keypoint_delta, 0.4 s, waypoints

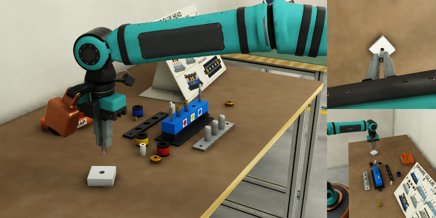R -147 475 941, 0 100 0, 85 0 -53, 10. Camera 573, 0 39 92, 100 1 0

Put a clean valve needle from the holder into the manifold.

R588444616509501495492501506
